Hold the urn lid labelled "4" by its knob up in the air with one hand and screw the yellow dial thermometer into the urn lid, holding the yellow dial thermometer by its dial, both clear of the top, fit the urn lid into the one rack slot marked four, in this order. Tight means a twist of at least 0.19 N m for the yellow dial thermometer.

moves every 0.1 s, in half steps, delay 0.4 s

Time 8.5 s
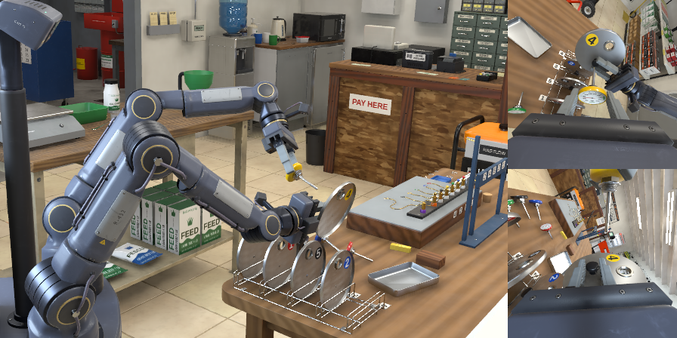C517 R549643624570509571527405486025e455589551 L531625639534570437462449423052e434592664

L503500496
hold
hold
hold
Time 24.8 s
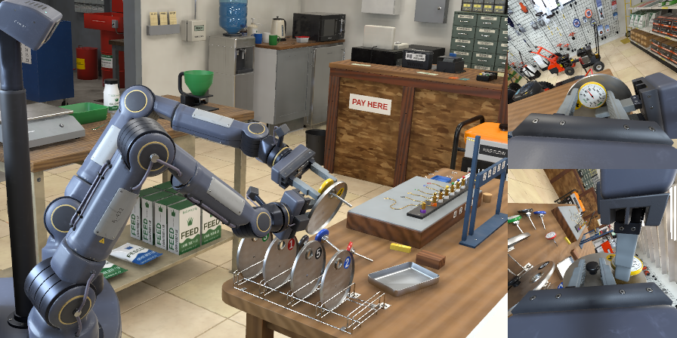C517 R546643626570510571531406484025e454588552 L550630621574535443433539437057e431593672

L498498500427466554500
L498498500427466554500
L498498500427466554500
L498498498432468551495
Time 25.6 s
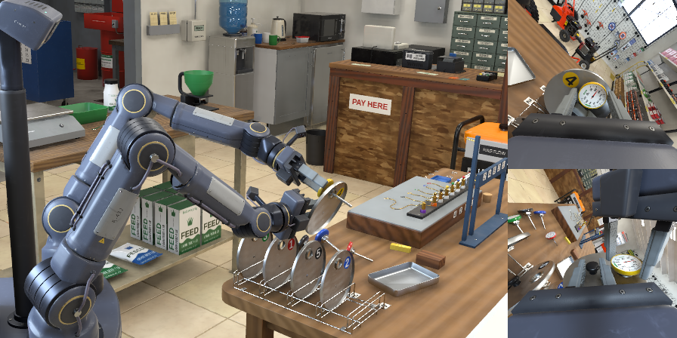C517 R546643626570510571530406484025e454588552 L550630621574535443484427434057e431590664

L498500500570534448500
L498500500573534446500
L498498500573534446505
L498498500573536446500e506512525
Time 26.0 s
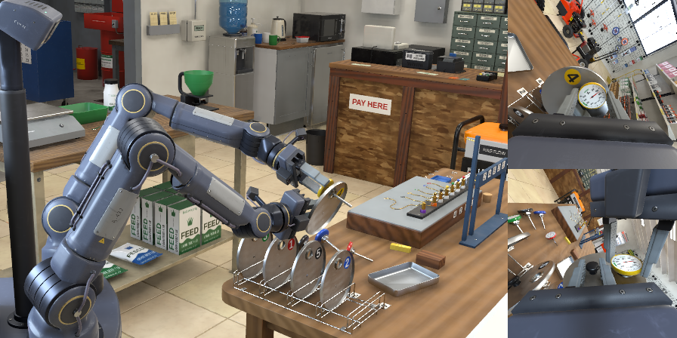C517 R546644626570510571531406484025e454588552 L550630621575535444473439426052e431590664

L498500500575536444500
L498500500568532449510
L498500500545522465505
L498498500521510485500
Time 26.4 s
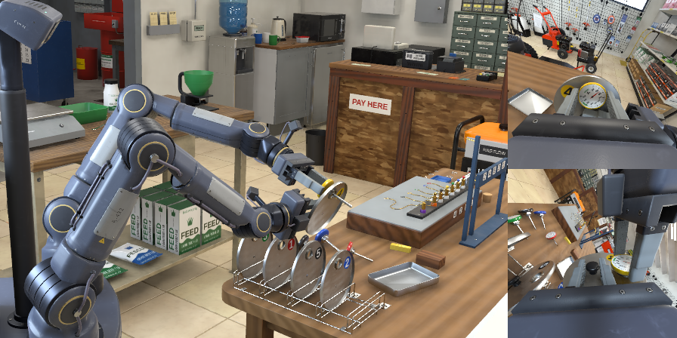C517 R546643626570510571531406484025e454588552 L550630621575535443439501421052e431592669

hold
hold
hold
hold
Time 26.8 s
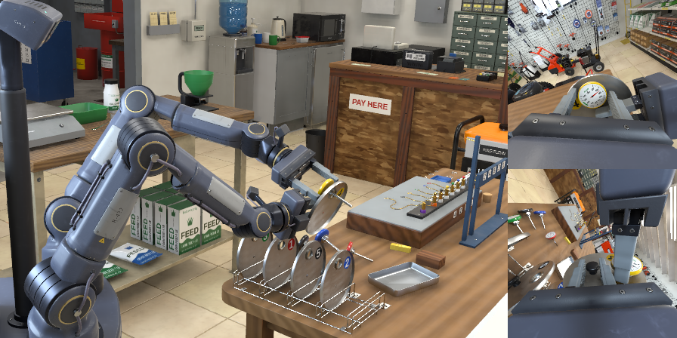C517 R546643626570510571530406484025e454588552 L551630621574535443433543439062e432594672

hold
L498498500470486521500
L498500500441472544500
L496500497430466552500
L496498497427464554500
L498498500430466552500
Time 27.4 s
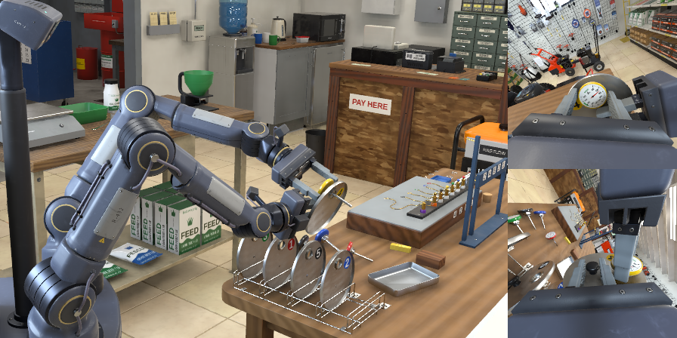C517 R546643626570510571530406484025e454588552 L551630621574535443433540437057e432593671

L498498500430466552500
L498498500429466554500
L498498500434468549495
L496498497456478533500
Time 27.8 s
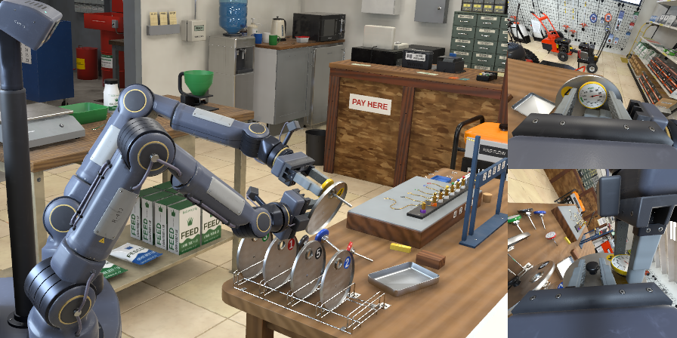C517 R546643626570510571530406484025e454588552 L550630621575535444449475417057e431591667

L496498497486494510500
L496498499526512480500
L498498500556526457495
L498498500568532449500
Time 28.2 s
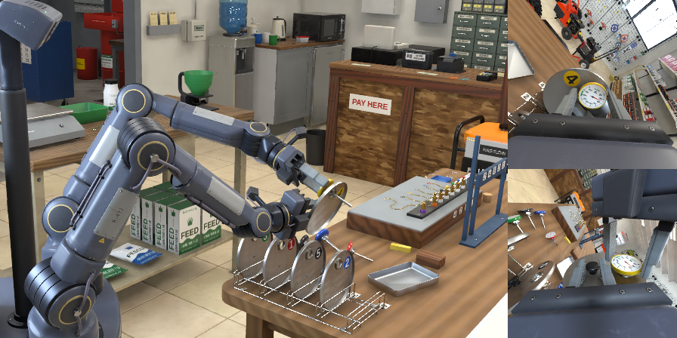C517 R546643626570510571530406484025e454588552 L550630621575536444487425435057e431590663

L498498500573534446500
L498498500571534446505
L498498500570534448500
L498498500572534448500
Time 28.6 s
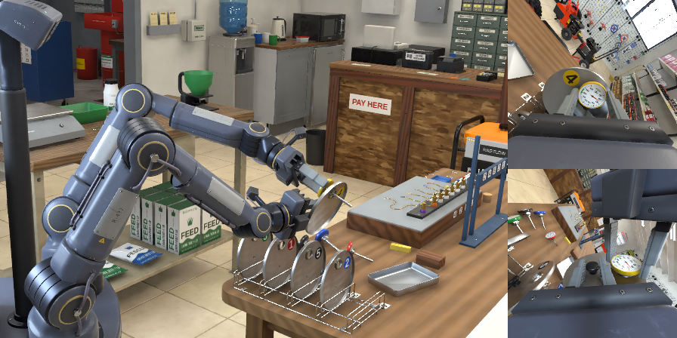C517 R546643626570510571530406484025e454588552 L550630621575536444467446422052e431590665

L498498500568532449510
L498498500545522465505
L496498499514508488500
L496496497476488518500
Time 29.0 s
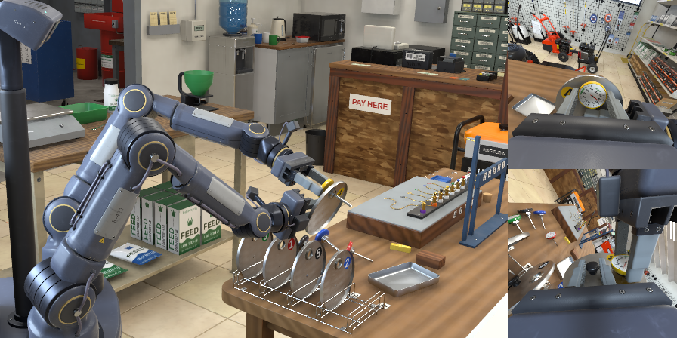C517 R546643626570510571530406483025e454588552 L550630621575535444437509422052e431592669

L496498497446474541500
L498498498432468551500
L498498500427466554500
L498498500430466552500
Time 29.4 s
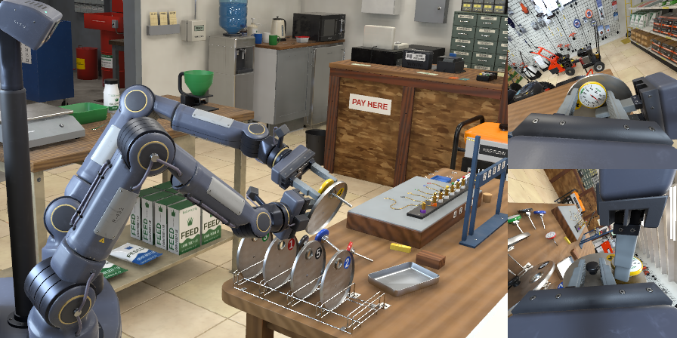C517 R546643626570510571530406484025e454588552 L550630621575535444434537435057e431592670

L498498500430466552500e502498488
L498498500428466552500
L498500502432468549495
L496498499458480533500
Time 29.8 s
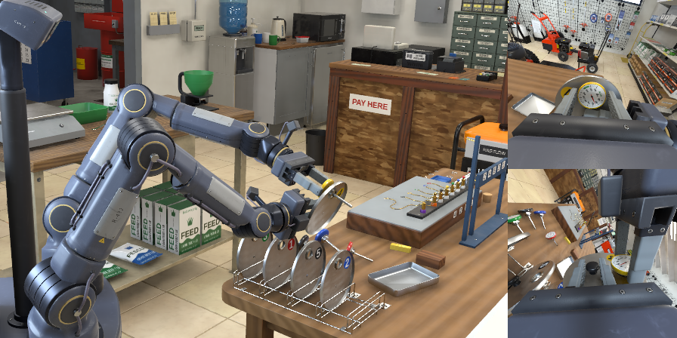C517 R546643626570510571531406484025e454588552 L550630621575536444449476417057e431591666

L498498498486494510500
L498498500524510482500
L498498500556526459495
L498498500570534448500
